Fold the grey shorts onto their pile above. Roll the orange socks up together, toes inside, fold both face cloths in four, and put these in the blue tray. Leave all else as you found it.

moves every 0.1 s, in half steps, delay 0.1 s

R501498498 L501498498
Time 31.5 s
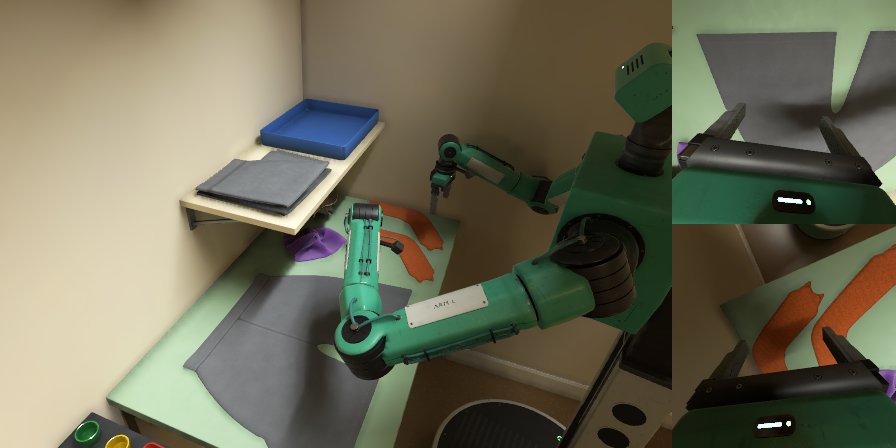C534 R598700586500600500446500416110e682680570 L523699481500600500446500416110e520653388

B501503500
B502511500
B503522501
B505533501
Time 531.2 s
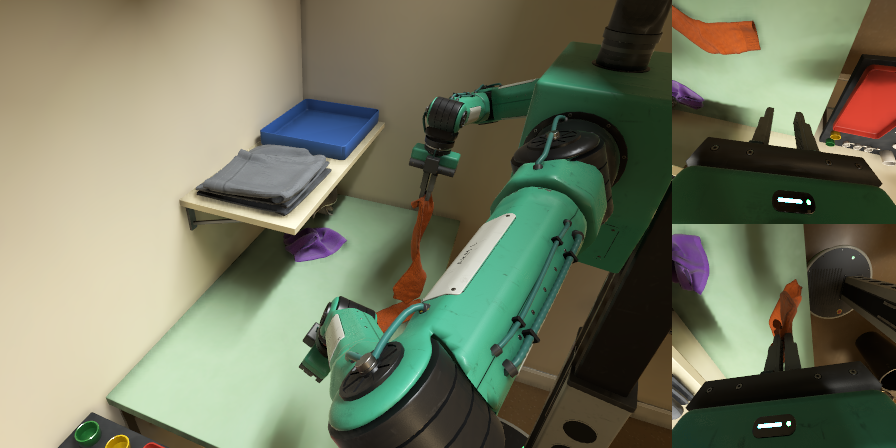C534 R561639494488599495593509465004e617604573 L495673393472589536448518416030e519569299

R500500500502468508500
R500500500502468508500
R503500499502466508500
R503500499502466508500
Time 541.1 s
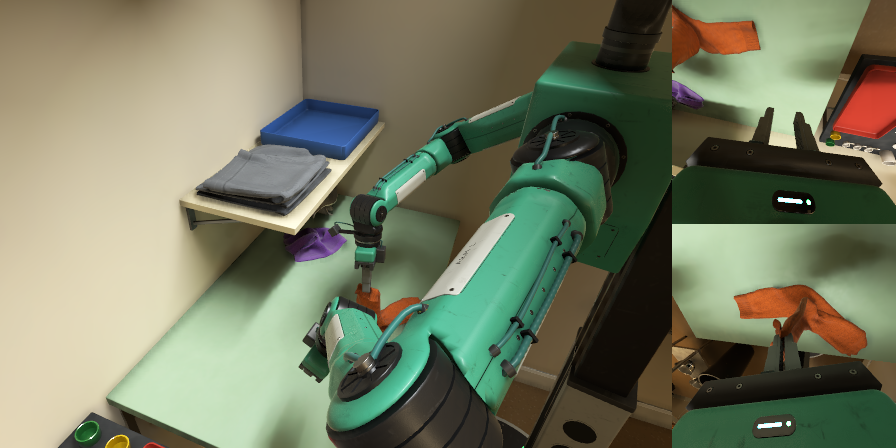C534 R525693464501597475522524594004e589623544 L494673393472589536448517416030e519569299

R492530470499506502500
R492530470499508502500
R494530471499508502500
R494530471499506502500
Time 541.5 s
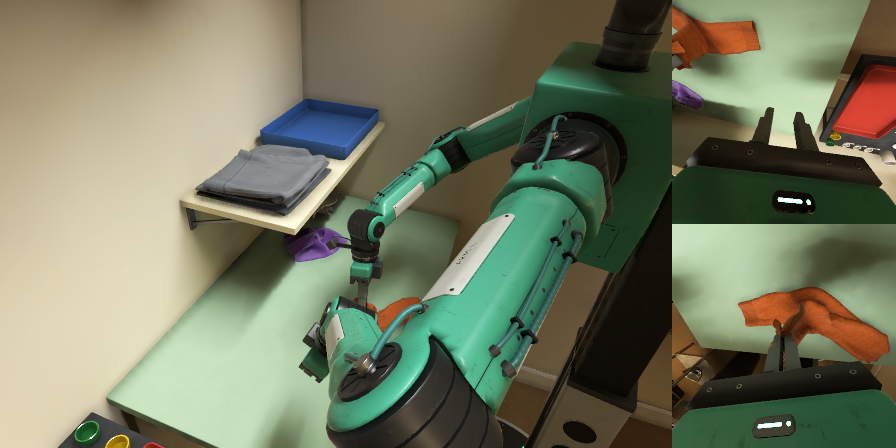C534 R523700457499597474527525593004e587627538 L494673393472589536448517416030e519569299

R493530468500506500500
R493532468500506500500
R492530470499506502500
R494530471499508502500
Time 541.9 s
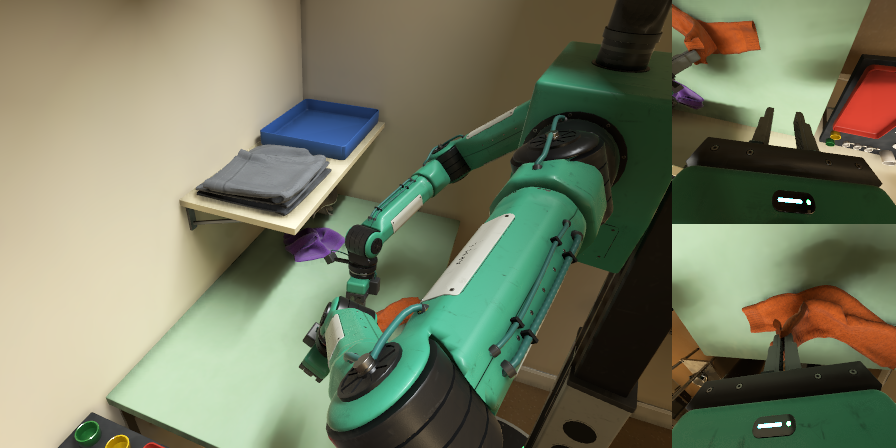C534 R521707451498597474531525592004e585631530 L494673393472589536448517416030e519569299

R495530469
R493530468499504502500
R492530470
R493530468
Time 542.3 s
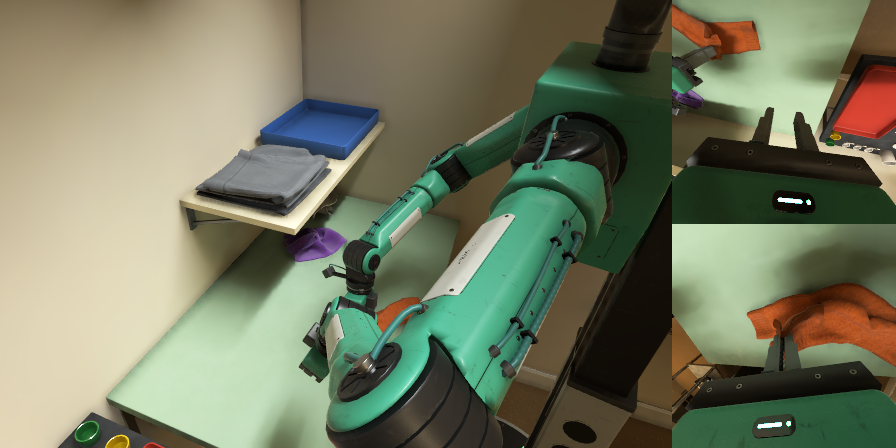C534 R519714444497596474535526590004e584634523 L494673393472589536448517416030e519569299

R493528468500500500500
R493528468
R493528468
R492528470
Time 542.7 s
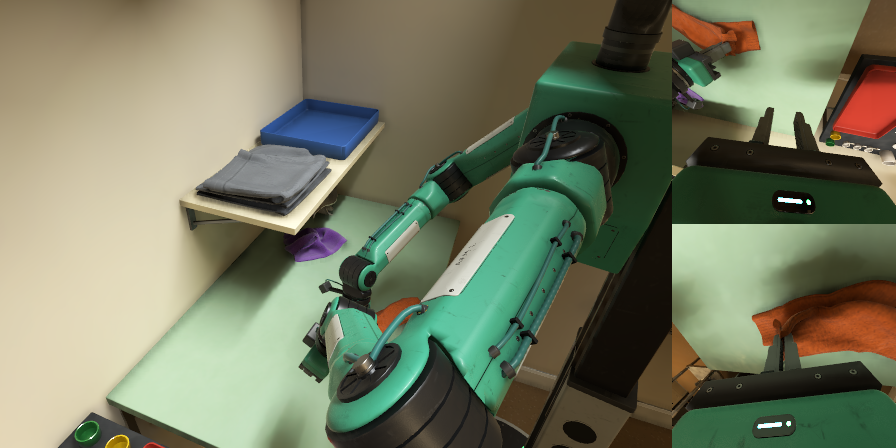C534 R517720437497596473535526590004e582637514 L494673393472589536448517416030e519569299

R495522476
R498514483
hold
hold
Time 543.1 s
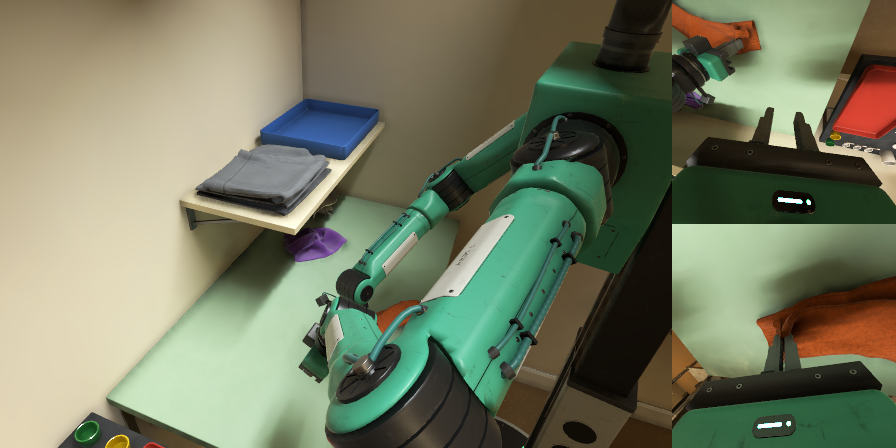C534 R515726432497596473535526590004e581638506 L494673393472589536448518416030e519569299

hold
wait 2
R502498501
hold
hold
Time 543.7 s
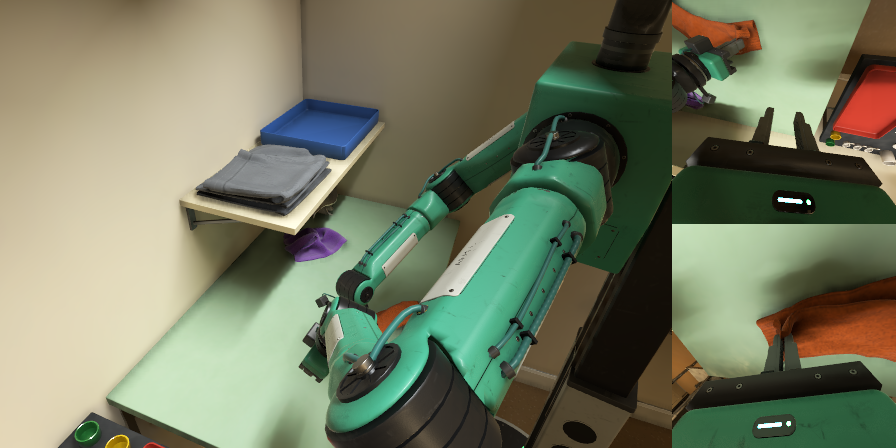C534 R515726432496596473535526590004e581638506 L494673393472589536448518416030e519569299

R501494498500500500532
R499492495
R498490492
R500492493
R501494494
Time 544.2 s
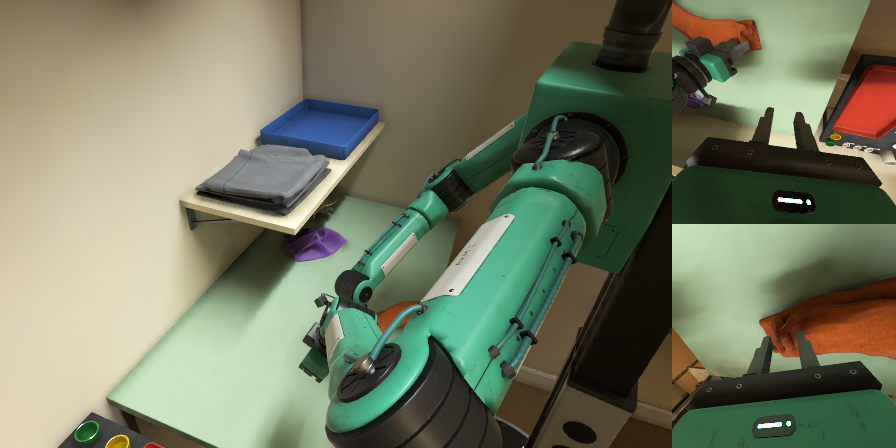C534 R514725431497596473535526590036e580638505 L494673393472589536448518416030e519569299

hold
hold
hold
hold
R502484501
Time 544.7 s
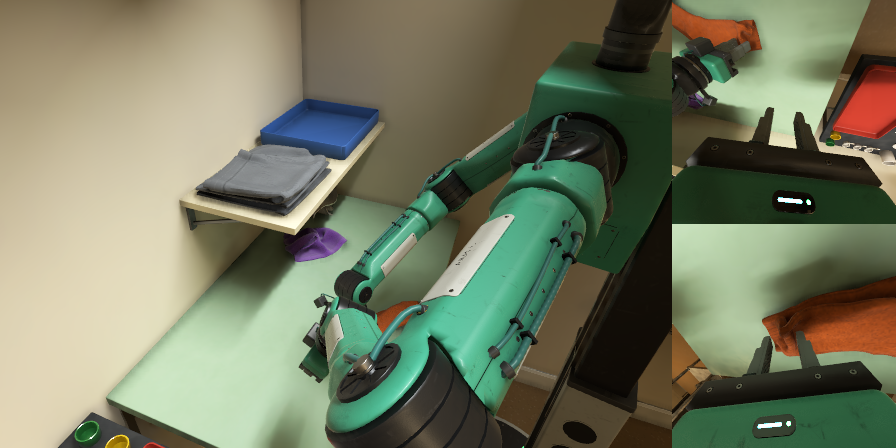C534 R514724430497596473535526590036e580638505 L494673393472589536448518416030e519569299

R503466502
R502448504
R507440508500502500500
R515448522504512500500
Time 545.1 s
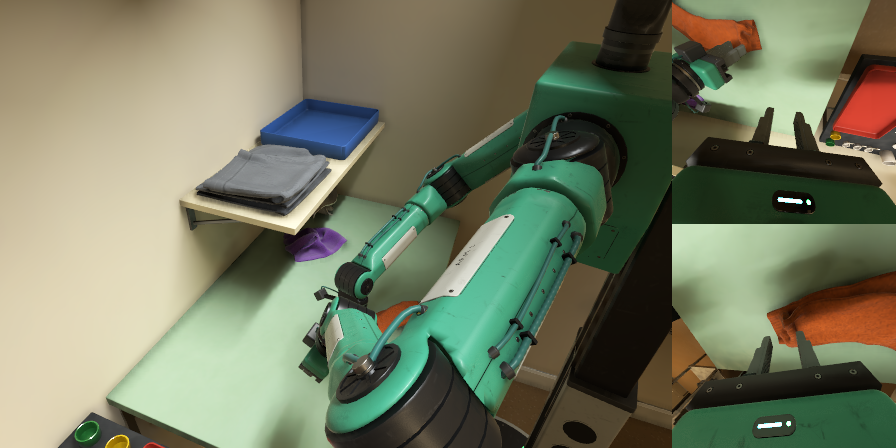C534 R514717430496596473535526590036e579636508 L494673393472589536448518416030e519569299

R527466537510520499500e506490542
R538480547511522497500
R541484553509518496500
R544490555508516498500
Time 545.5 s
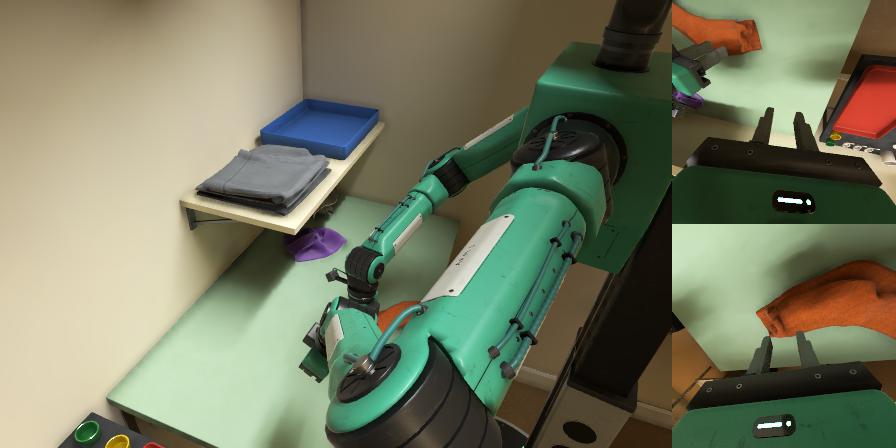C534 R520710438494598480548520586036e581634518 L494673393473589536448518416030e519569299

R544492555508516498500
R545494554508514498500
R542494554507514500500
R542496554507514500500
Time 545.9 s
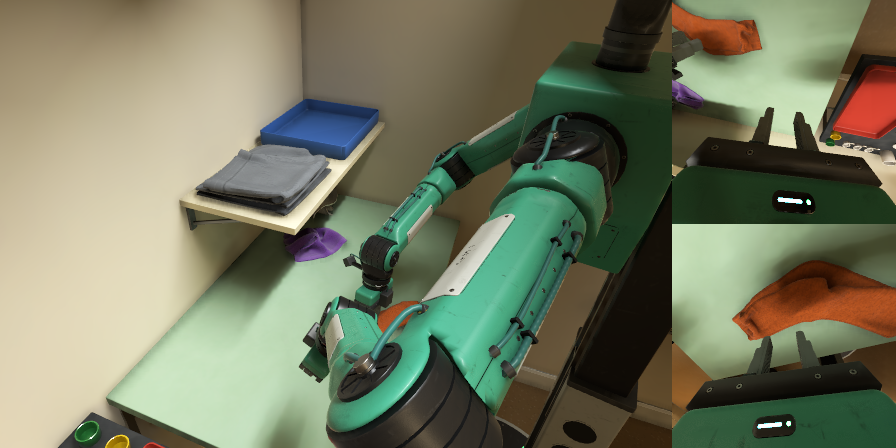C534 R529708450494599487557515581036e588634528 L494673393472589536448518416030e519569299

R542496554508514498500
R545498554506516497500
R545500554506518497500
R545504554506520497500
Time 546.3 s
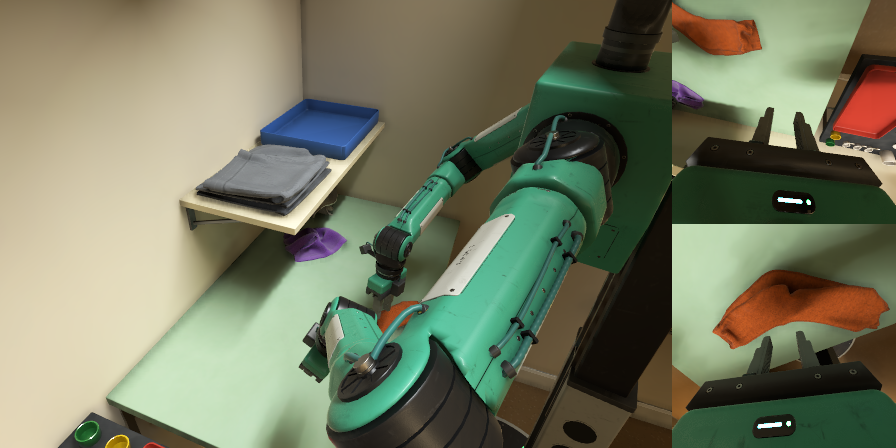C534 R538708462494599492566510574036e596634537 L494673393473589536448518416030e519569299

R543508553505520496500
R544512551503520495500
R544516551502520497500
R543520550502520497500
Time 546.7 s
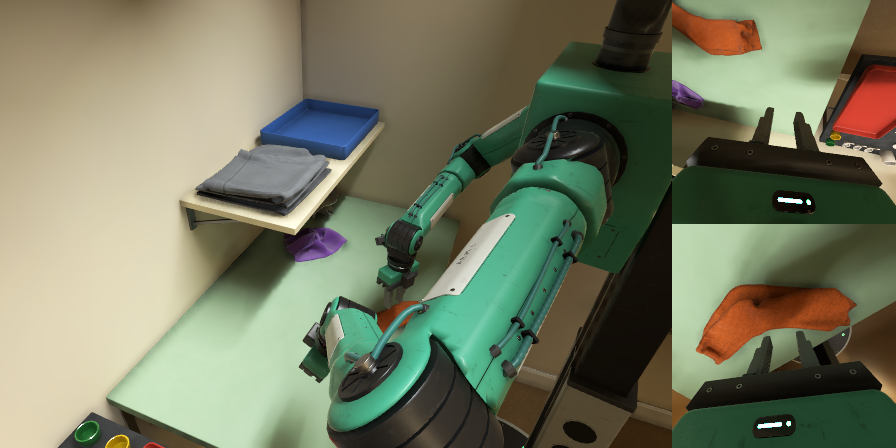C534 R547710473496600496577505564036e605634545 L495673393473589536448518416030e519569299

R544524548502520497500
R542526547505520496500
R541526545505520496500
R533520535502516497500
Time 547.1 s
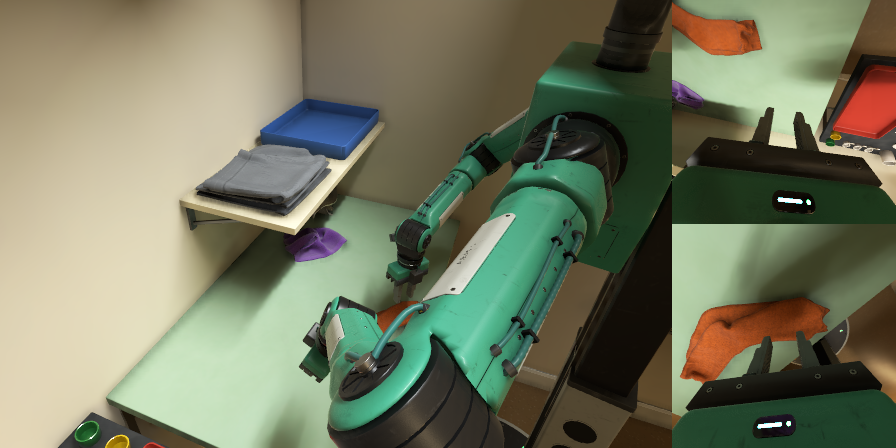C534 R555716483498600499586502552036e615635550 L495673393472589536448518416030e519569299

R523514525501510498500
R514506512
hold
hold
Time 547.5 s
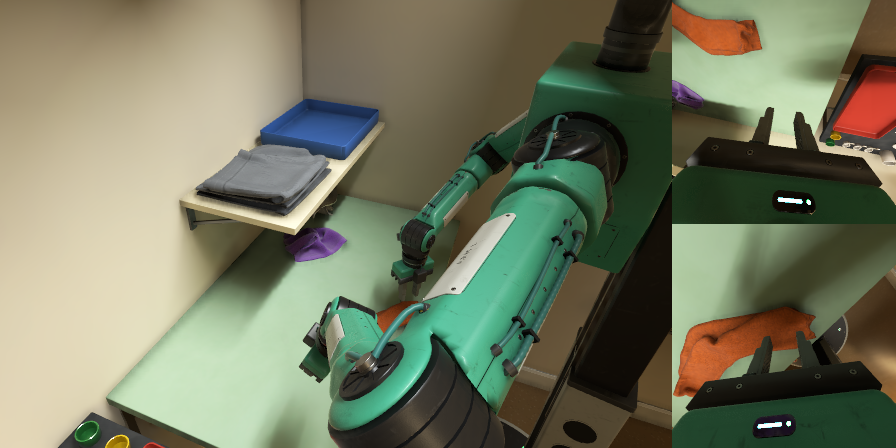C534 R559718487500600500589500546036e620635552 L494673393472589536448518416030e519569299

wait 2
R504506498
R506514497
R510524494500502500500
R510530494
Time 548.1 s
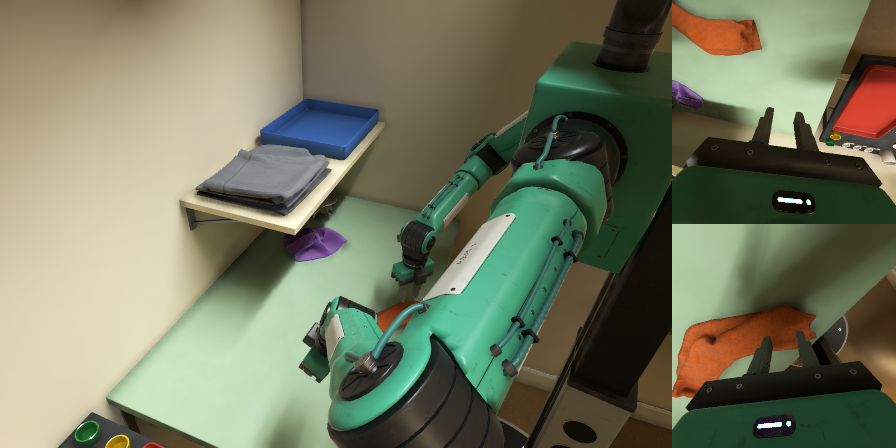C534 R559720487500600500589500546036e620635551 L494673393472589536448517416030e519569299

R510534494500502500500
R506536497
R504536498
R502534501
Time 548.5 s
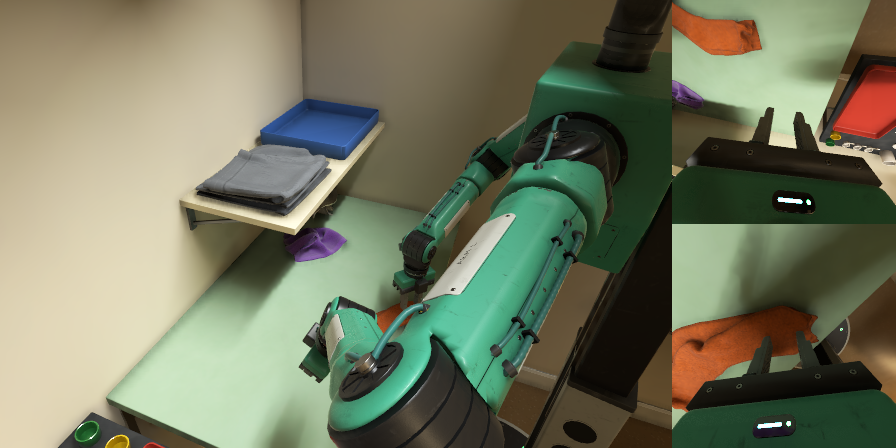C534 R561727485500600500589500545036e621638548 L495673393472589536448518416030e519569299

R502526501
R503516502
R504508500
hold
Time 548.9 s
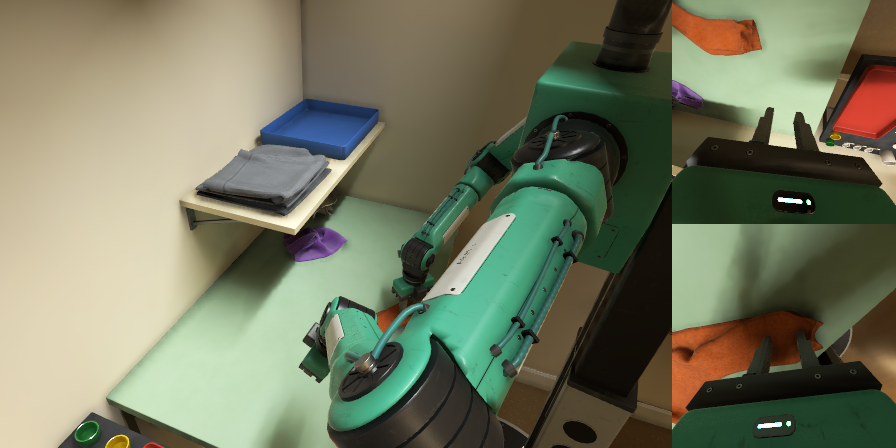C534 R561732485500600500589500545036e621640546 L494673393472589536448518416030e519569299

hold
hold
hold
R503506502500502500497
hold
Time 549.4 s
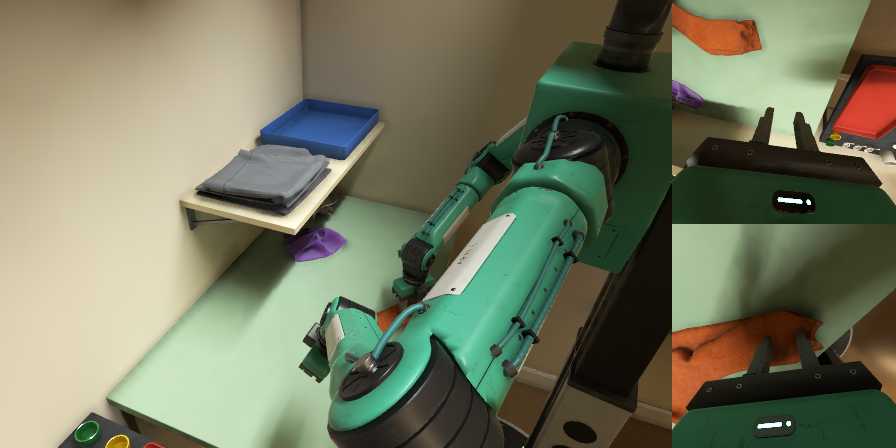C534 R561732485500600500589500545036e621640546 L495673393473589536448518416030e519569299

R503506502500500500497
hold
R503506502500500500497
hold
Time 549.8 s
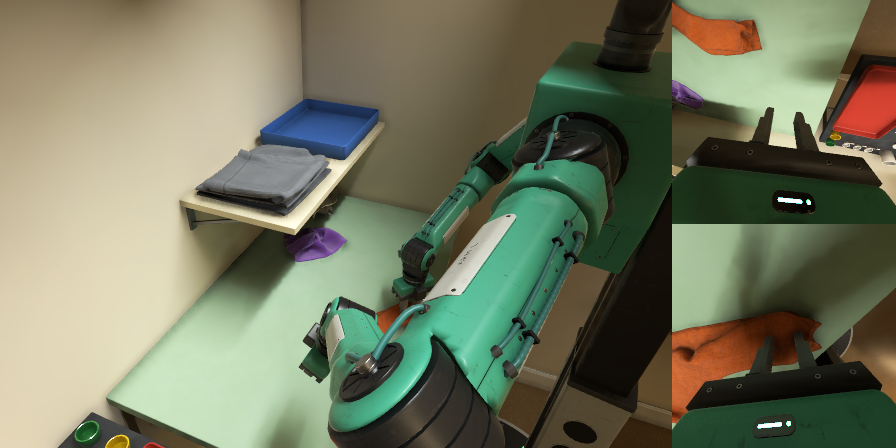C534 R561732485500600500590500544031e621640546 L495673393472589536448518416030e519569299

R503506502500500500497
hold
R503506502500500500497
hold
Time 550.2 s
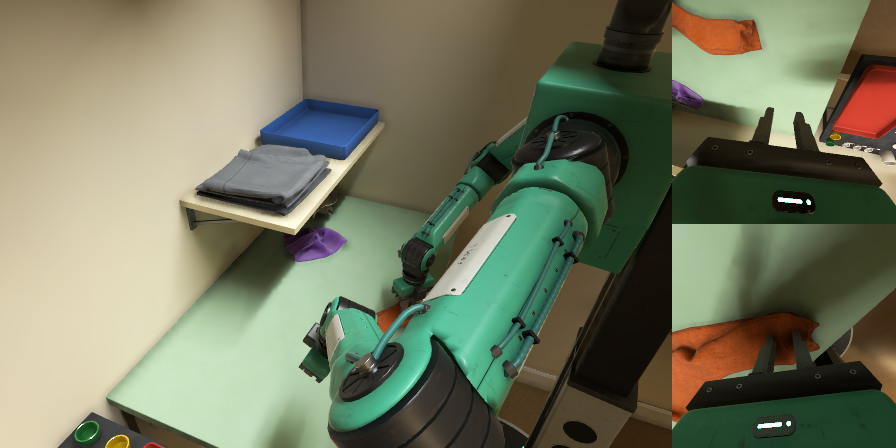C534 R561732485500600500590500544026e621640546 L495673393472589536448518416030e519569299

R504506500500500500497
hold
R505506503500500500497
hold
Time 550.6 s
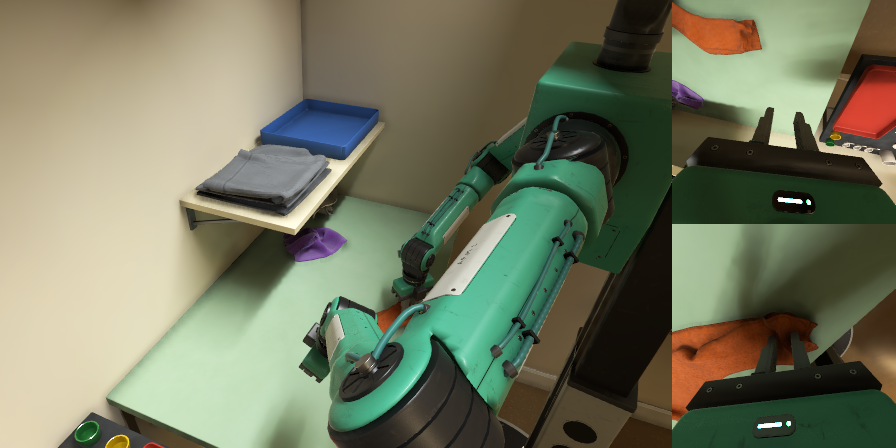C534 R561732485500600500590500544021e621640546 L495673393472589536448518416030e519569299

R505506503500500500497
hold
R503506502500500500497
hold
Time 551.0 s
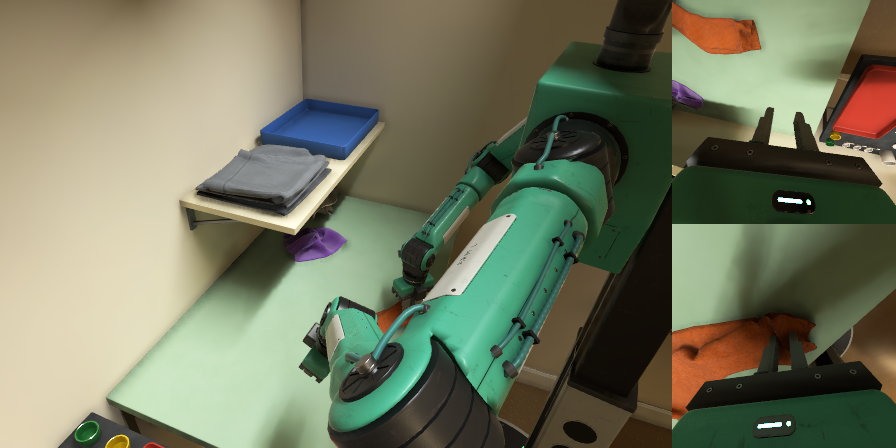C534 R561732485500600500590501544016e621640546 L495673393472589536448518416030e519569299

R503506502500500500497
hold
R505506503500500500497
hold
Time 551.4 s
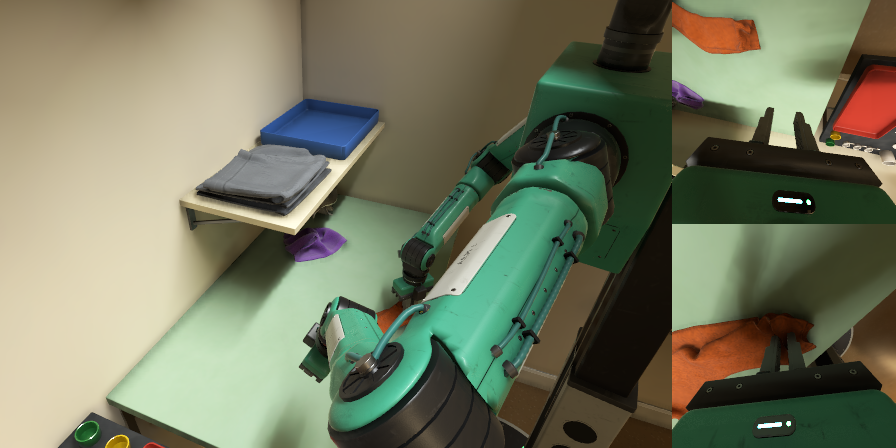C534 R561732485499600499590501545012e621640546 L495673393472589536448518416030e519569299

R503506502500500500497
hold
hold
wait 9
R503500502
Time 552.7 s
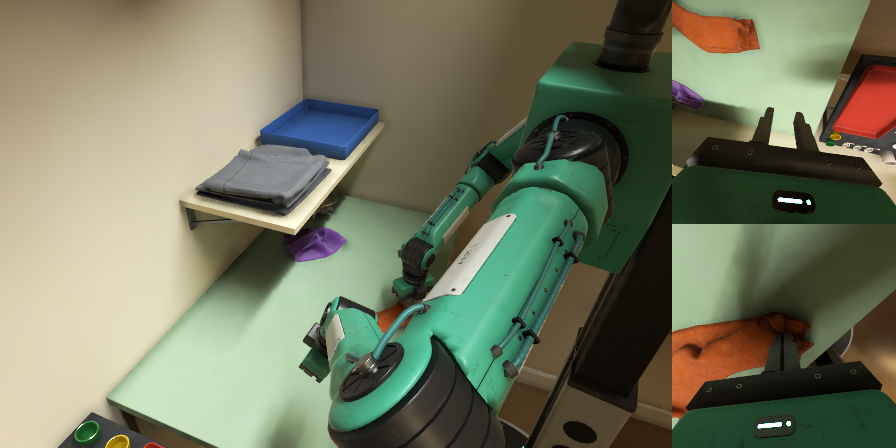C534 R561732485499600499589501545003e621640546 L495673393472589536448518416030e519569299

R502494501
R498484499
R497474498
R498470496
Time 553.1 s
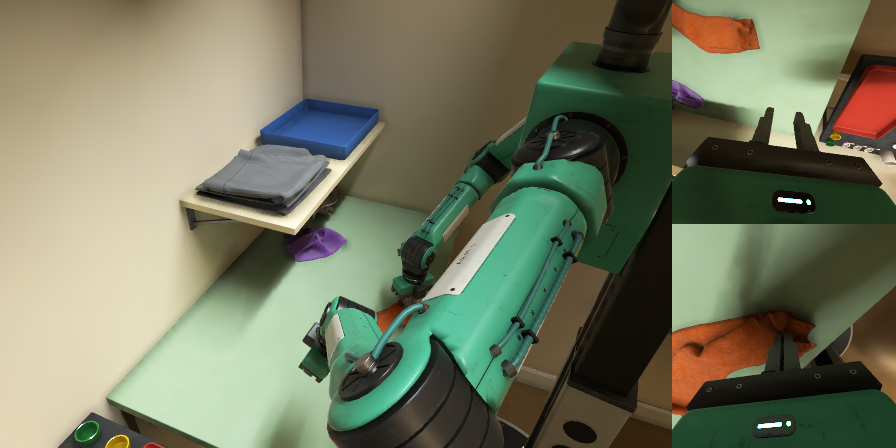C534 R560730485500600499589501545003e621639547 L494673393473589536448518416030e519569299

R498472496
R497478498
R498484499
R500492500
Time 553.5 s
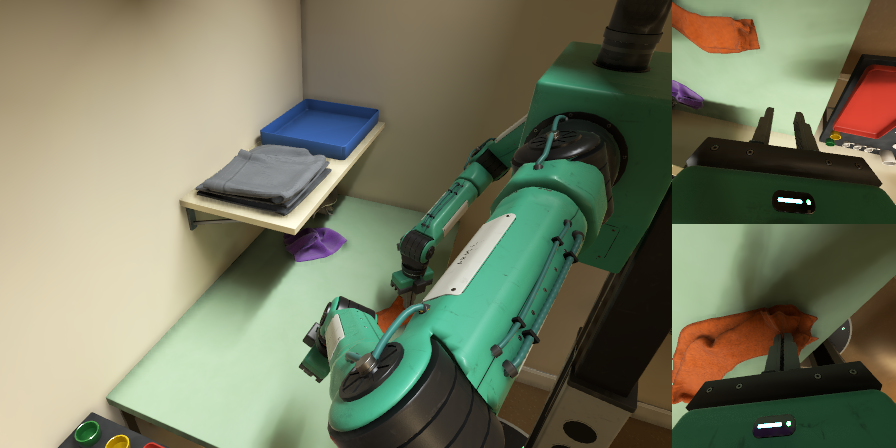C534 R559725484500600499590501545003e620638548 L495673393472589536448518416030e519569299

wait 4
R503500499
hold
R503500499
hold
hold
R506504501
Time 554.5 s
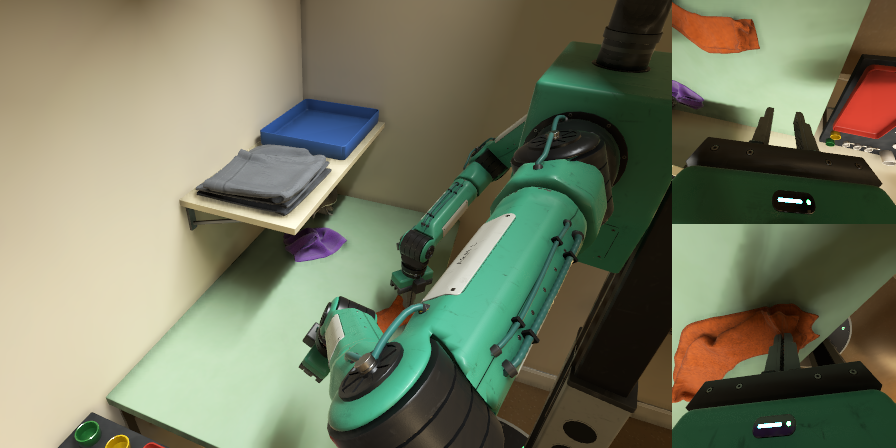C534 R559725484500600499590501545003e620638548 L494673393472589536448518416030e519569299

R511508504
R518514508
R520518509
R517516507
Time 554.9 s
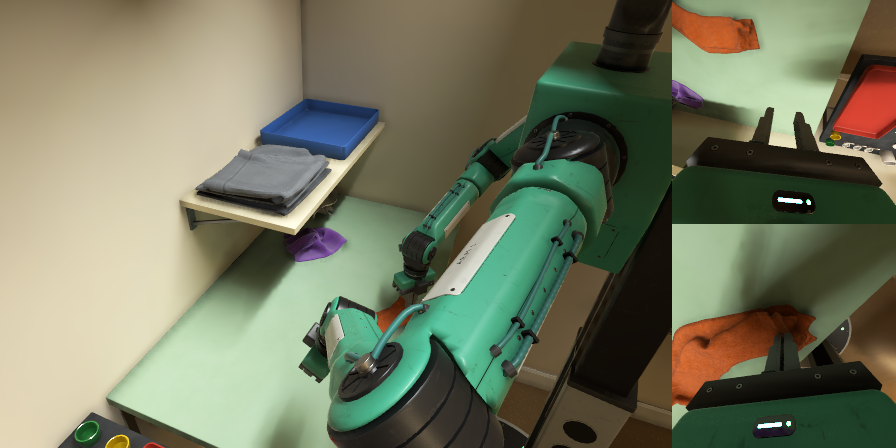C534 R561727485500600499590501545003e621638548 L494673393473589536448518416030e519569299

R510510506
R507504504
hold
hold
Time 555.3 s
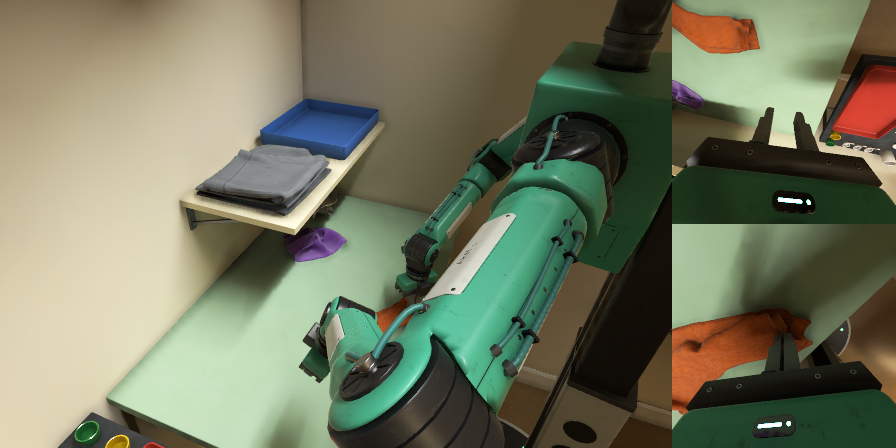C534 R563729486500600499590501545003e623638549 L494673393473589536448518416030e519569299

hold
R502498501502500501522
R502496501
R503494499500500500500
R503494499
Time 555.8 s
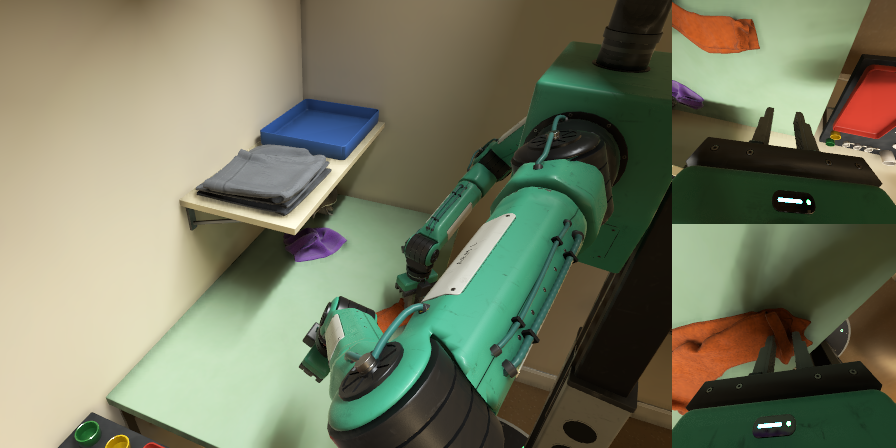C534 R563729486499600500589501545025e623638549 L494673393472589536448518416030e519569299

R502496501
hold
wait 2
R499496497500500500540
R494492494500500500540
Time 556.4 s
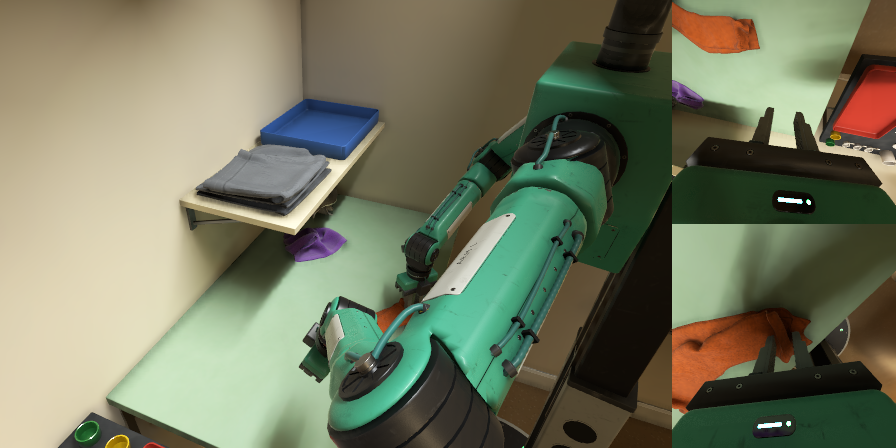C534 R563728486500600500590500545025e623638549 L494673393472589536448518416030e519569299

R487488490500500500540
R484486488500500500522
R486488492
R491490495
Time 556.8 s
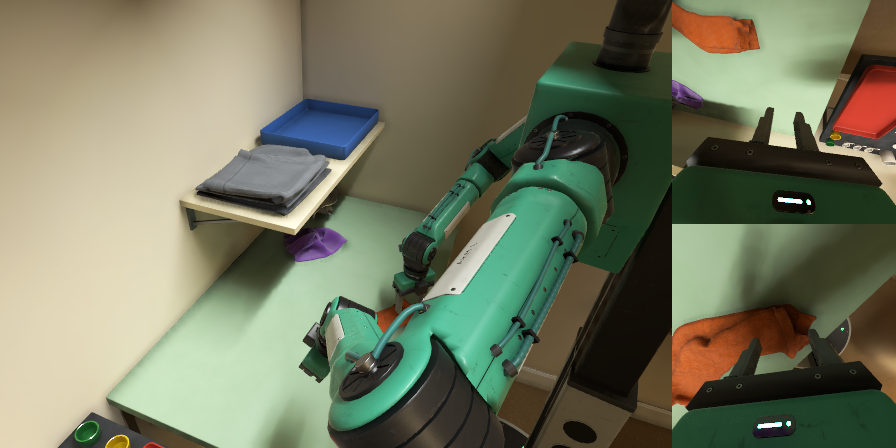C534 R560726484500600500590500545070e620638548 L494673393472589536448518416030e519569299

hold
R501498498
hold
hold
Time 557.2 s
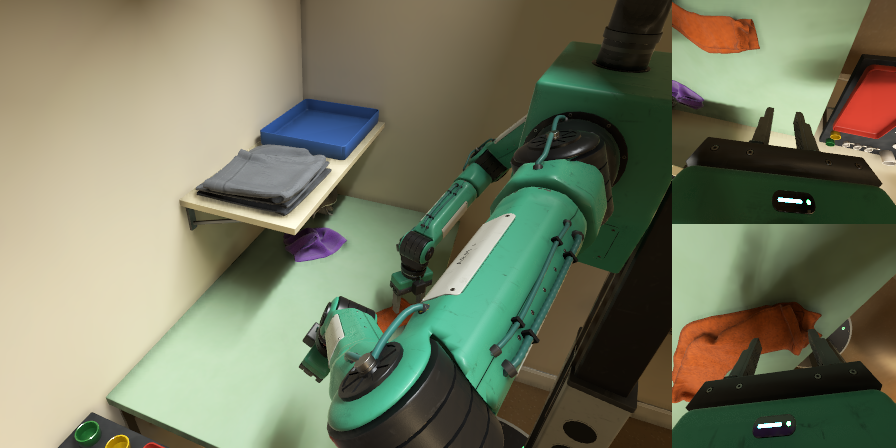C534 R559725483500600500590500545070e619638547 L495673393472589536448517416030e519569299

R500504500
R498510499
R498518499
R498524499
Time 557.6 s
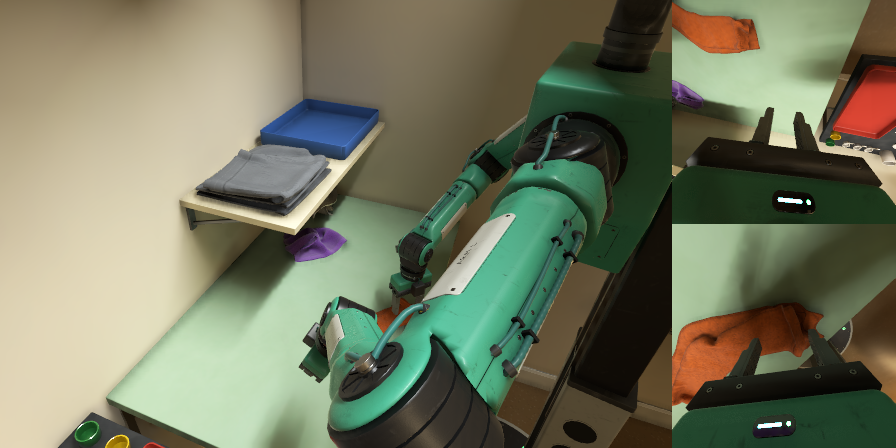C534 R558727483500600500590500545070e619639547 L494673393473589536448518416030e519569299

R500526500
R501526498
R503520499
R503512502
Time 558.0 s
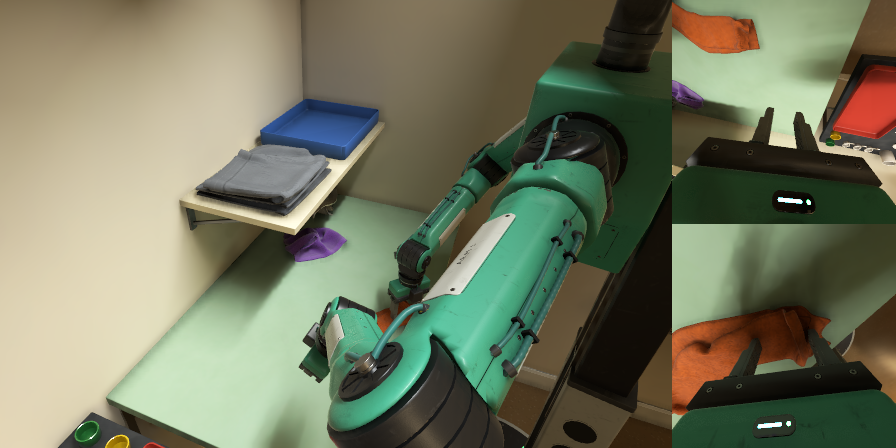C534 R557732483500600500589500545070e618640544 L494673393472589536448518416030e519569299

R503510502
hold
hold
hold
R503510502500500500497
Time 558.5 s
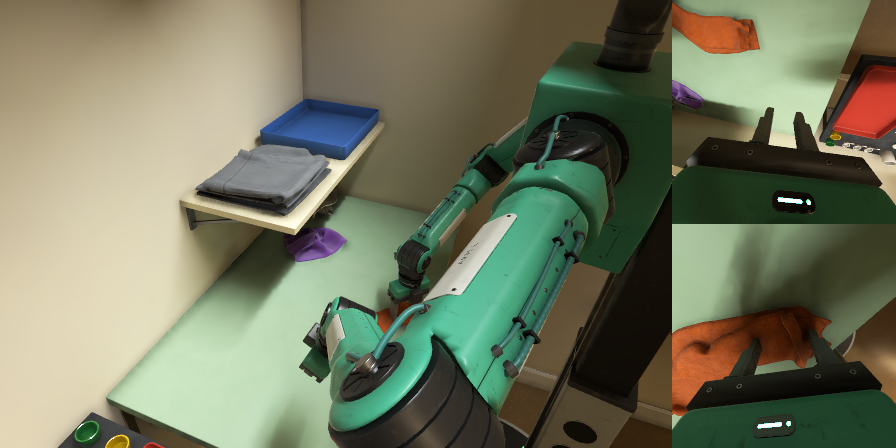C534 R557732483499600500589501545070e618641544 L495673393472589536448518416030e519569299

hold
R505510503500500500497
hold
R505510503501502498497
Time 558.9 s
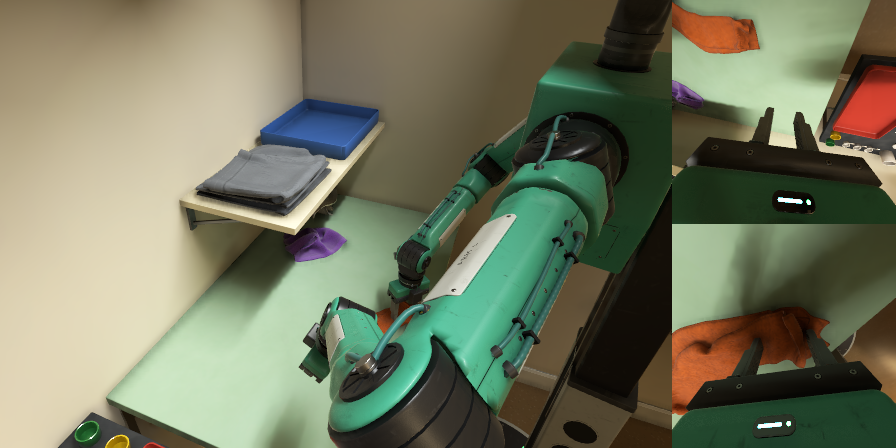C534 R557732483499600499589501545065e618641544 L495673393472589536448518416030e519569299

hold
R505510503500500500497
hold
R506510501502500501497
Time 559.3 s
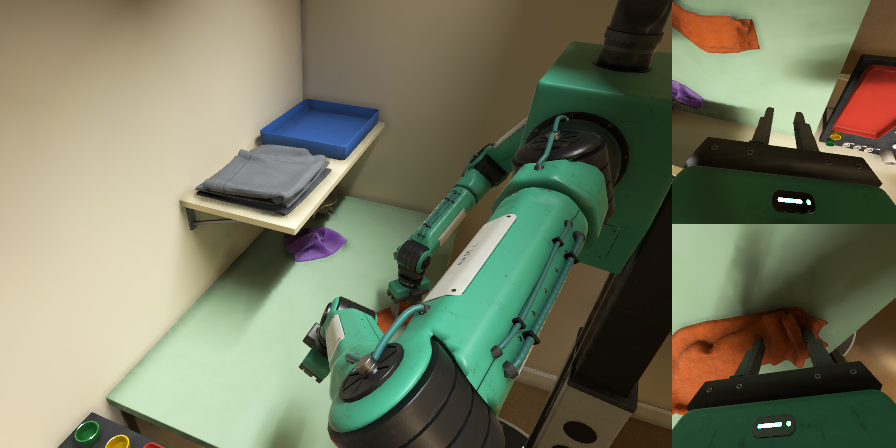C534 R557732483499600499590501545060e618641544 L495673393472589536448518416030e519569299

hold
R505510503501500498497
hold
R505510503500500500497
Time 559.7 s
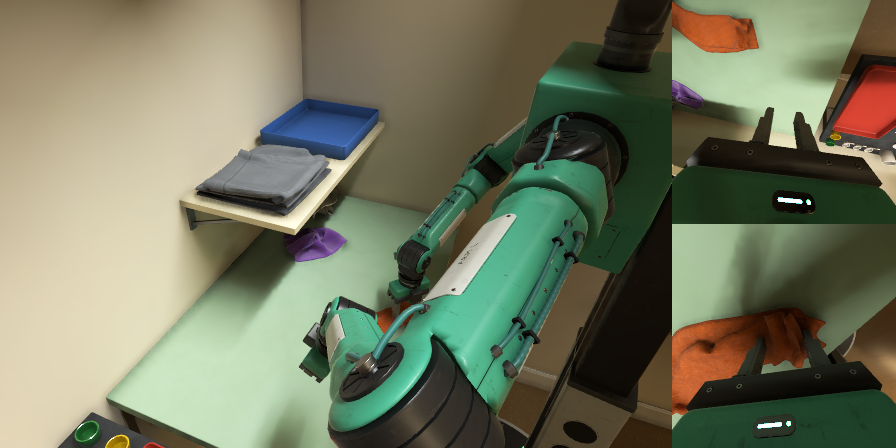C534 R557732483499600500589501545055e618641544 L495673393472589536448518416030e519569299

hold
R505510503501500498497
hold
R505510503500500500497
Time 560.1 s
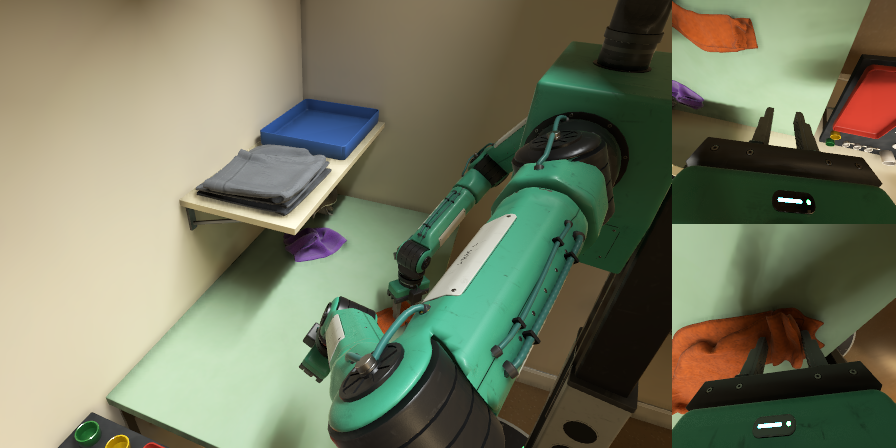C534 R557732483499600500589501545050e618641544 L495673393472589536448518416030e519569299

hold
R508510502501502498497
hold
R505510503500500500497
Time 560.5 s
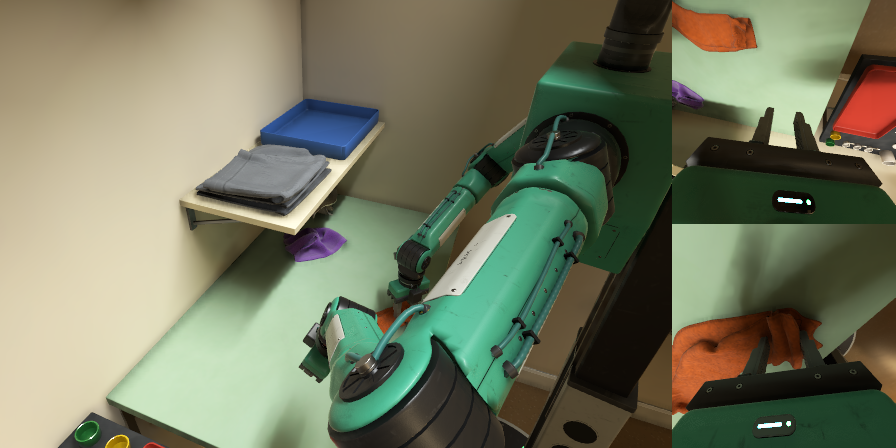C534 R557732483499600499590501544045e618641544 L495673393472589536448518416030e519569299

hold
R508510502501500498497
hold
R505510503501500498497
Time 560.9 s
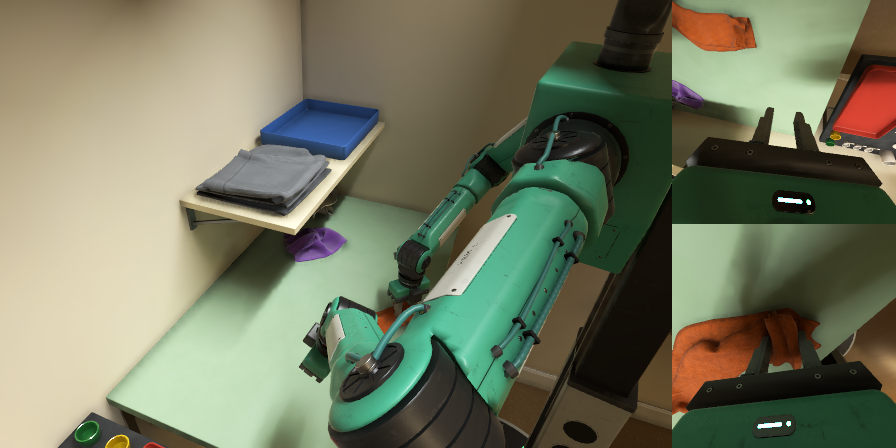C534 R557732483499600499590501545039e618641544 L495673393472589536448518416030e519569299

hold
R505510503502500501497
hold
R507510504501500498497
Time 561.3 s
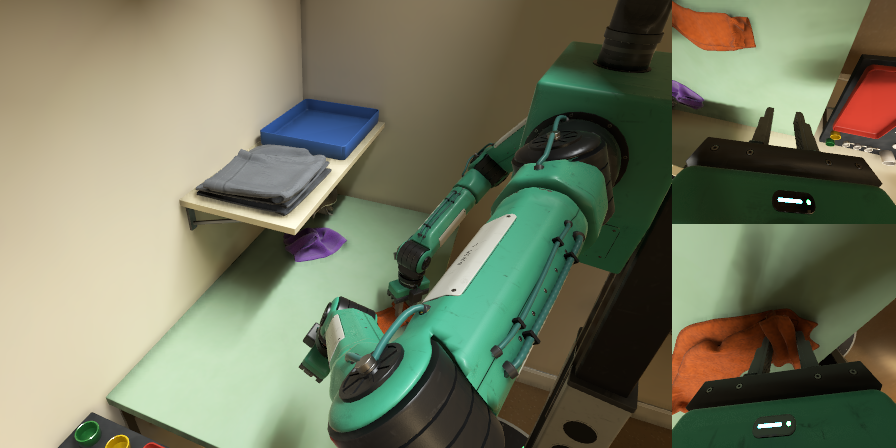C534 R557732483499600500589501545034e618641544 L495673393472589536448518416030e519569299

hold
R505510503501500498497
hold
R506510501500502500497
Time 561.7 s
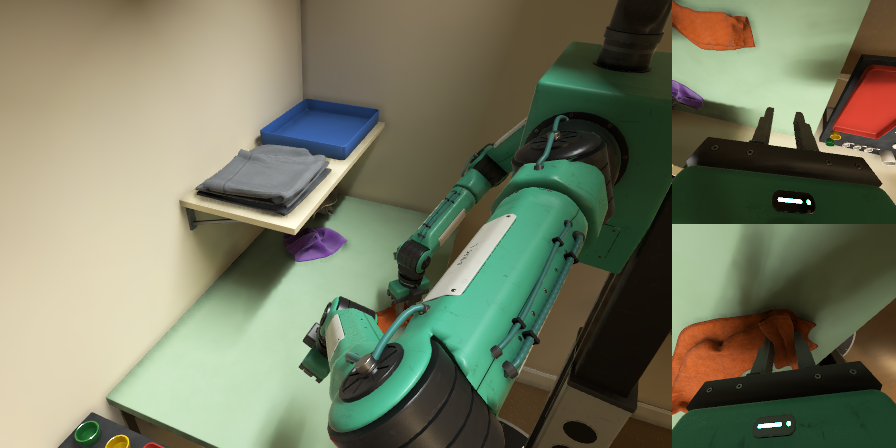C534 R557732483499600500589501545029e618641544 L495673393472589536448518416030e519569299

hold
R507510504501500498497
hold
R505510503501500498497
